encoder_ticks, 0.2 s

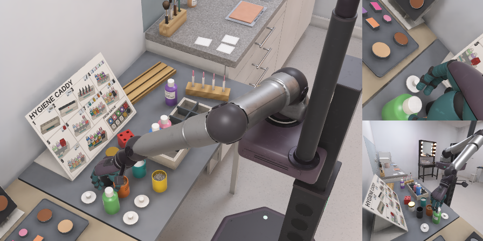R joints -80 72 -48 92 97 15 -38, 490 389 127, 0 0 -100, 97 26 0, 40, tips 15 19 124, 23 74 126, 6 74 125, -10 40 66, -22 39 59. Torso joints 817. Base. Camera -170 1067 1357, 35 -61 -71, -87 -49 0
1135,2867,1498,3097,3154,2221,1620,40,15,19,124,23,74,126,6,74,125,-10,40,66,-22,39,59,817,0,0,2048

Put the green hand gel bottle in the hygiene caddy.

1142,2896,1509,3083,3217,2214,1573,41,15,19,124,23,74,126,6,74,125,-10,40,66,-21,39,60,817,0,0,2048
